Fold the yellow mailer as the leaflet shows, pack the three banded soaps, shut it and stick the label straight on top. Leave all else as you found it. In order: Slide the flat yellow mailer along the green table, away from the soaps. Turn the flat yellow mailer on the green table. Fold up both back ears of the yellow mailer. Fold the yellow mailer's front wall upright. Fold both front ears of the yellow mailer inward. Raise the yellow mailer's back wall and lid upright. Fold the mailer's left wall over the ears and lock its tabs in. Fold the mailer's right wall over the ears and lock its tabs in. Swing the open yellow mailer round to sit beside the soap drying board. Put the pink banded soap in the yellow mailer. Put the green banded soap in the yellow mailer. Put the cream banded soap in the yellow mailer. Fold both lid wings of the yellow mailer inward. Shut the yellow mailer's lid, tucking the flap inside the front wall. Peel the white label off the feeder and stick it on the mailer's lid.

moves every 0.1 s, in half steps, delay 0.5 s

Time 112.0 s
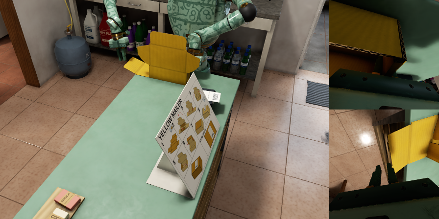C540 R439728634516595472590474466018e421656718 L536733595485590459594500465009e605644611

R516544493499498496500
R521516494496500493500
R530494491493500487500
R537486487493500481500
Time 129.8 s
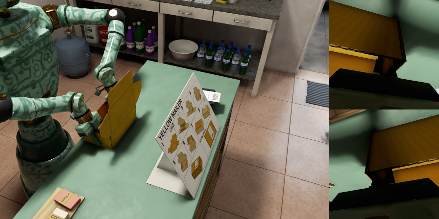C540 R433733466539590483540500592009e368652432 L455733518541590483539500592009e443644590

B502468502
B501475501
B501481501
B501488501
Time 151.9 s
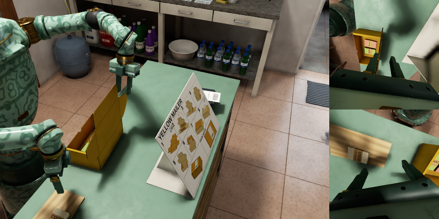C540 R413710404500600500491500600097e345640386 L459680491491597478592500462034e427635565

R494524456499530501503
R494554470
R496556484499504499500
R499530493
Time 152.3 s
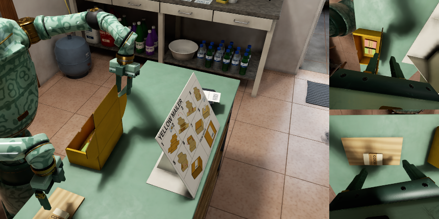C540 R411710390500600500520500598100e340640383 L459680491491597478592500462034e427635565

hold
hold
hold
hold
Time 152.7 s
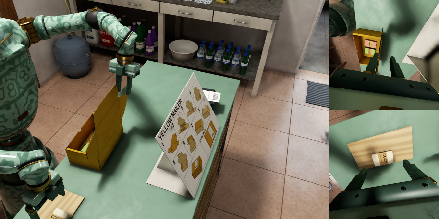C540 R409716380499600500540500592103e340643382 L459680491491597478592500462034e426634565

hold
hold
R500498503
hold
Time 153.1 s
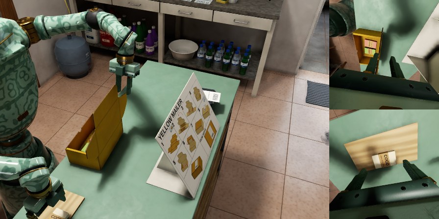C540 R409720379500600500540500592103e340645382 L459680491491597478592500462034e427634565

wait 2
R497530503
R494558505
R496568504
R499556501
R499534501
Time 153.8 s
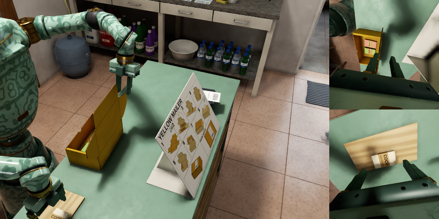C540 R409720380500600500540500592103e340645382 L459680491491597478592500462034e427634565

hold
R497500500500500500500
R497498500500500500464
hold
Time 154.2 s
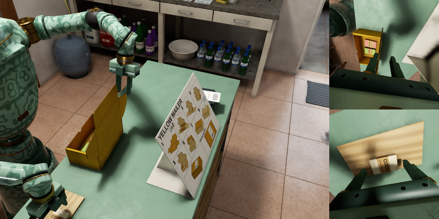C540 R409730380500600500540500592103e341650383 L459680491491597478592500462034e427634565

R500498500
hold
hold
hold
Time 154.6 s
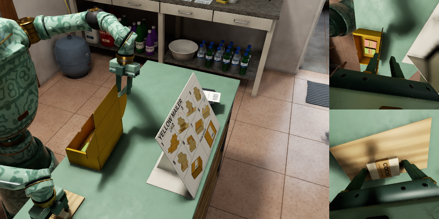C540 R409734380500600500540500592103e342652383 L459680491491597478592500462034e427634565

R500454500
R500410500
R500390506e487438493
R498398510501498501500
R501428521501486501500
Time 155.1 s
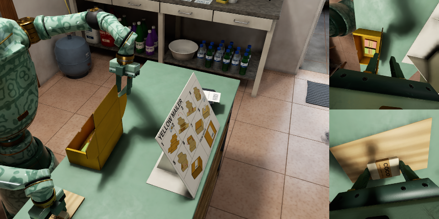C540 R409734380500600500540500592079e342652383 L459680491491597478592500462034e427634565

R502460534501472501500
R503482544499464501500
R503492550500462500500
R503496552500462500500
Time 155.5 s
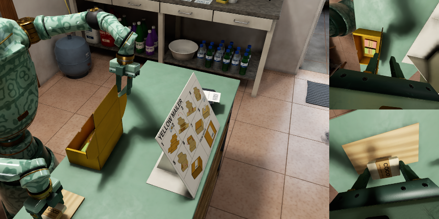C540 R409720380501600500540500592079e339644382 L459680491491597478592500462034e427634565

R501498554500462500500
R503498555500462500500
R504498554500462500500
R504498554500462500500
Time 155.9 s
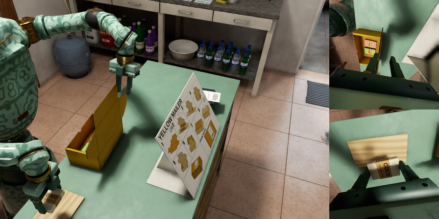C540 R409710387500600500524500597079e339639382 L459681491491597478592500462034e426634565

R501498554501462501500
R501498554503462500500
R504498554501462499500
R504498554500462500500
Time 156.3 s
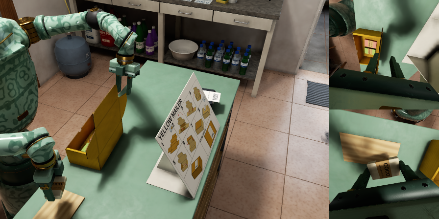C540 R410709398500600500496500600079e341640383 L459680491491597478592500462034e426634565

R503498555500462500500
R503498552500464500500e521496516
R503498552500462500500
R504498554500462500500
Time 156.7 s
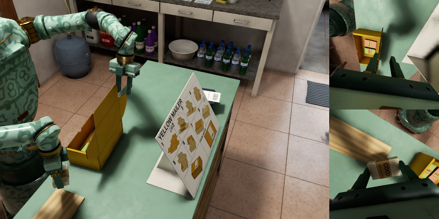C540 R411709409500600500468500595079e345640385 L459680491491597478592500462034e426634565

R503498555500462500500
R501498554500462500500
R503498552501462499500
R506500550501462499500
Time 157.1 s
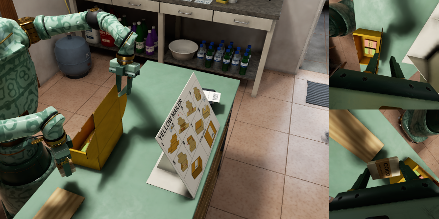C540 R412709421500600500443500582079e349641389 L459681491491597478592500462034e426634565

R507504548500464500500
R514520547500472500500
R523540545500482500500
R525562532
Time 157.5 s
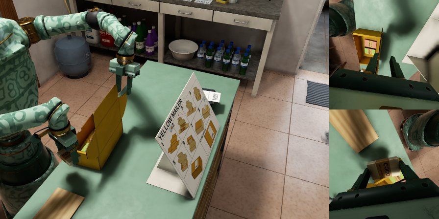C540 R413709432500600500423500563079e354641393 L459680491491597478592500462034e427634565

R521578519501498499500
R510594505
R504502496500500500500
hold
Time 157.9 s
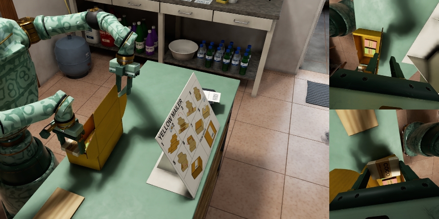C540 R415711442500600500409500542079e359644398 L459680491491597478592500462034e426634565

R503500497505500509500
hold
R500502497504500504500
R496502498
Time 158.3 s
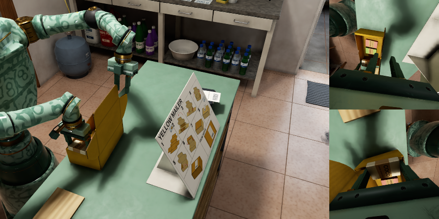C540 R419717447504600496408505539080e364649404 L457679492492597477592499462034e426634565

R496498498 L496496501500500500497
R492482497 L488500508500488500497
R487460493 L475502520503472500500
R475454471501494501500 L465500530503462500500
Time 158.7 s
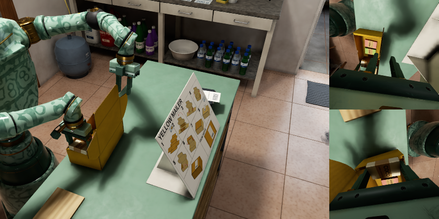C540 R420717447501600498408502539079e364648404 L460681491491597478592500462034e427635565

R462464442501488501500 L464500531503460500496
R457478419503488503500 L465504527504462502500
R457488408503492503500 L465504527504462502497
R459494407 L465504530504462502500
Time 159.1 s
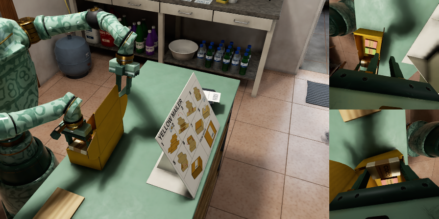C540 R420716446501600499408501538079e363648403 L459681492491597477594500465031e426634566

R462496407 L465502530504462502500
R463498406 L467504523504462502500
R465498407 L470508515504462502494
R475498436 L470512506504462502500
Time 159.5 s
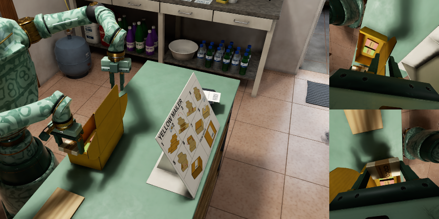C540 R413708436500600500405500532079e355644394 L451681498498598478600500492027e424632576

L470516498503460503496
L472524485504462504500
L475530468506462503496e508482454
R499500499 L476534454506462503500e510482435
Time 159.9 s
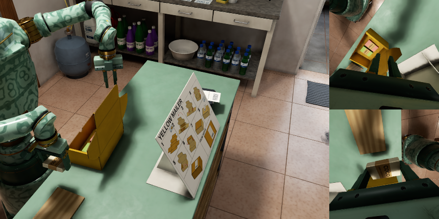C540 R405707416500600501405499531079e341645383 L444682504504598481598500521024e422629583

L478536447506462503500
L479540446504462504500
L480538447504462504491
L479536446503462503500
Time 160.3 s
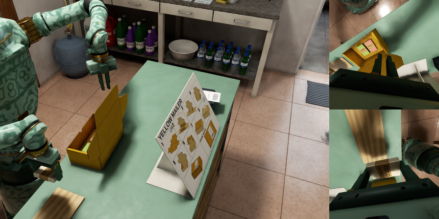C540 R402707408499600501405499531079e336645380 L438686503507599485588501548014e422626582

L479534443504462502500
L476534434503466503500
L474534423501472501500
L473532410499478501500
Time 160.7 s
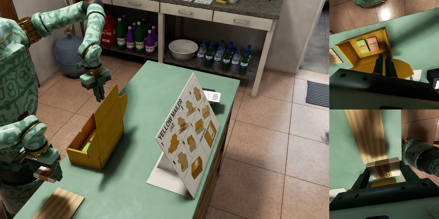C540 R401708408499600501405499531079e336645380 L434694493508599492571500570009e424623567

L470530401499482501500
L472526397497482500500
L472524400497484500500
L479516431497490500500
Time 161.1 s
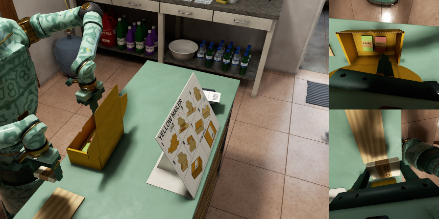C540 R402707408499600501405499531079e336645380 L430702480507600497549499587000e424624550

L491506470
hold
hold
L499498501499500499500
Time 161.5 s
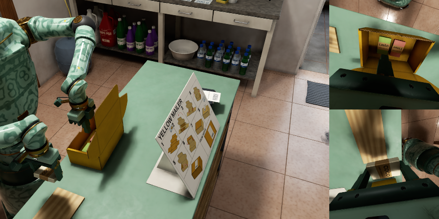C540 R402707408499600501405499531079e336645380 L424708460506600499535499594000e419629529

hold
hold
hold
hold
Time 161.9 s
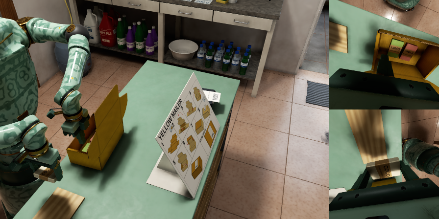C540 R402707408499600501405499531079e336645380 L422711451506600498531500595000e415633520

L501500501
hold
L501500501
hold
hold
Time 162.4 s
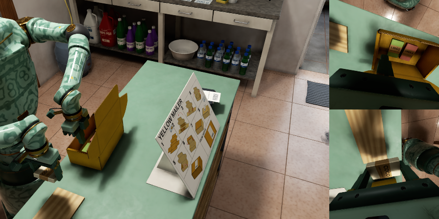C540 R402707408499600501405499531079e336645380 L422711451507600498530500595000e415632521

L501528499501498501500
L503556497
L503572497500498503500
L503568497
L500558500
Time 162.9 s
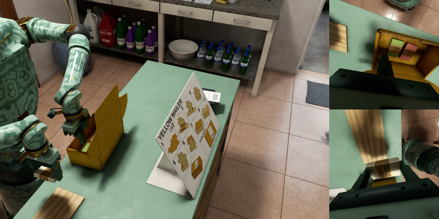C540 R402708408499600501405499531079e336645380 L422711451507600498531500595000e415633521

L500548500
L500542500500500500500
L500536500e493518490
L499520501e496508496
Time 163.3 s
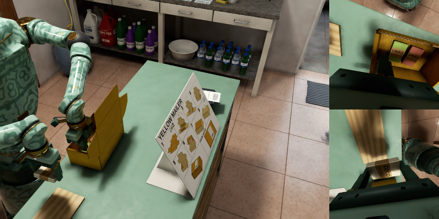C540 R402708408499600501405499531079e336645380 L423722451505600499529500596000e415640519

L499506501499500499514e500502500
L500500506
L501500507500500500512
L503498509
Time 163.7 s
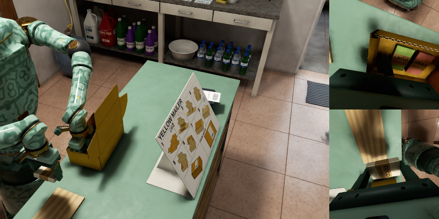C540 R402707408499600501405499531079e336645380 L423733450505600499529500596000e415648517

L502498511500500500511
L502498514
L502498514500500500510
L504498513
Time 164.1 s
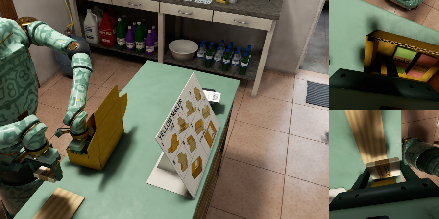C540 R402708408499600501405499531079e336645380 L423735451506600498529500596025e414649517

L502500511500500500507
L502500511
L503498509
L503498506
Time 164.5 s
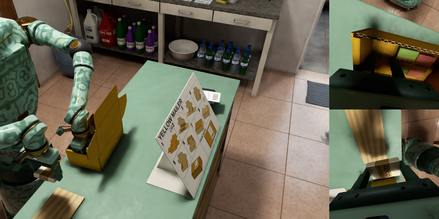C540 R402707408499600501405499531079e336645380 L424734453505600498529500596047e416648519

L500498503500500500490
L499492499
L496480496500500500490
L497450497
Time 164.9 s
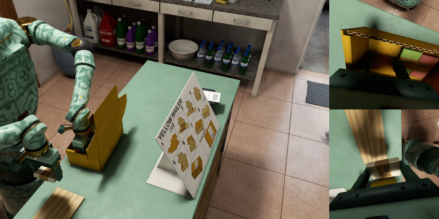C540 R402708408499600501405499531079e336645380 L424735456505600498529500596054e417647521

L496420501
L497404506500500497500
L498406513500502497496
L502420528501510499500
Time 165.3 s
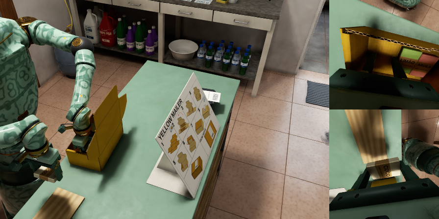C540 R402708408499600501405499531079e336645380 L425733456505600498529500596043e417647521

L510438548501520499500e514454553
L516452567503528500500e518460568
L519458578503532500496
L519462584503534500500
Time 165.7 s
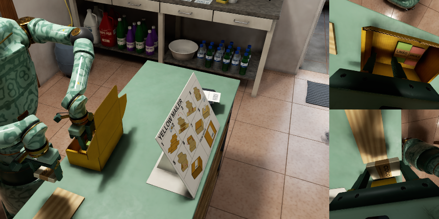C540 R402707408499600501405499531079e336645380 L424717456507600498529500596038e418637524

L520462585503534500500
L524458587499530499500
L528452589494526500500
L530448590492524500500
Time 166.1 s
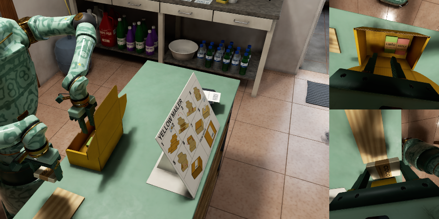C540 R402708408499600501405499531079e336645380 L427705467507600498544499590034e420627534

L530448590490524498500
L531450583490524498500
R501498507 L535456575492524500500
R514498536499498499500 L532470549493528498500
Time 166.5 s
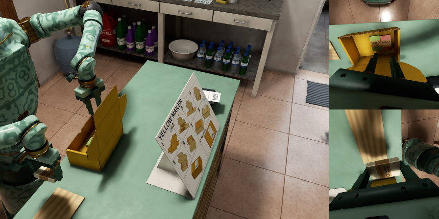C540 R402708408499600501405499531079e336645380 L431696485508600495563499578035e424623554

R529500569 L528484523496532498500
R536500585 L524492508499536499500
R537500586500498500500 L521494502499538496500
R534500586 L523496498499538496500
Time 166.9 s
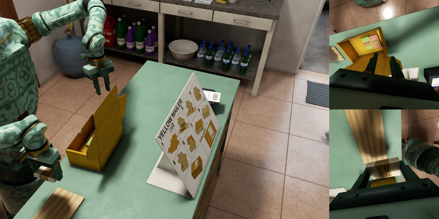C540 R402707408499600501405499531079e336645380 L438685502507599486576504565035e422623578

R536502587499498499500 L523496495497536497500
R537504586 L524498494497536497500
R539506585 L524498494497538497500
R539506585 L524496494497538497500
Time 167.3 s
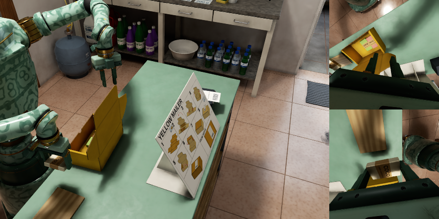C540 R408708422500600500405500530079e344645385 L444682507504598481589505545035e420626586

R536506579 L524496494497536497500
R523502550 L524496494496536496500
L524496494496538496500
R500498500 L524496494499536496500
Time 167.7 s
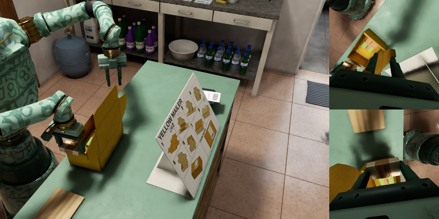C540 R416709440500600499404500529079e357644396 L449681506500598479598504518035e422629585

L521498494499534496500
L513498496497522497500
R499498501
hold
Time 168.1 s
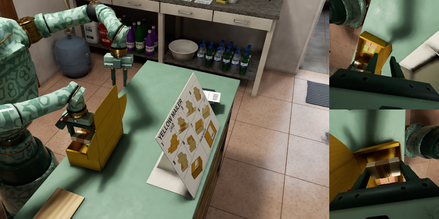C540 R422710454500600499404500529079e367646408 L454681504496597477600502491035e423632581

hold
L500498500
hold
R500504500
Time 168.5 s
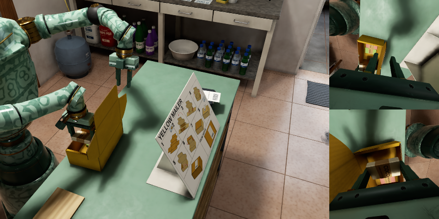C540 R422710453500600499404500529079e367646408 L458681503493597477596500471035e425635578

R501530501
R506560503
R506572503
R503568503501500499500
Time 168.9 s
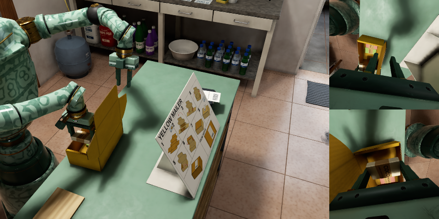C540 R422710453500600499404500529079e367646408 L458680503493597476596500471035e425635578

R500562500e501534507
R500556500
R500544500
R499530501
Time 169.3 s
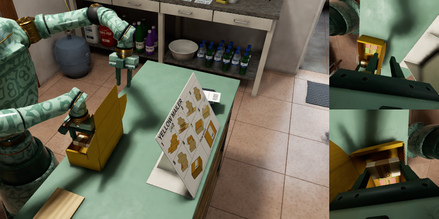C540 R423718454500600499404500529079e367650409 L458680503493597476596500471035e425635578

R499520501
R500514500
R500508500
R497506500
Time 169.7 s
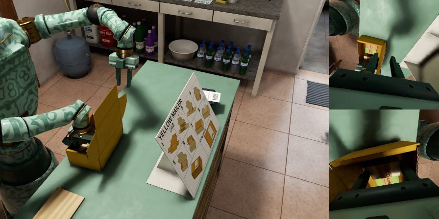C540 R423731454500600500404500529079e368658411 L458680503493597476596500471035e425635578

hold
hold
R497504500500500503510
R497504500500500503508
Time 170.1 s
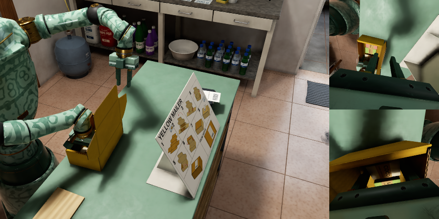C540 R424735454501600500404501529079e368661412 L458680503493597476596499471035e425635578

hold
hold
hold
hold
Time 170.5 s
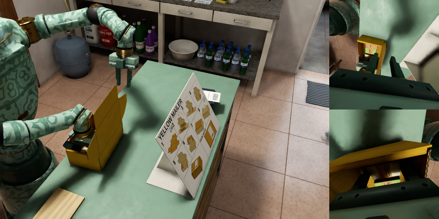C540 R424735454501600500404501529079e367661412 L458680503493597476596500471035e425635578

R499494499
R499466499
R497434500
R494418500
R490418498
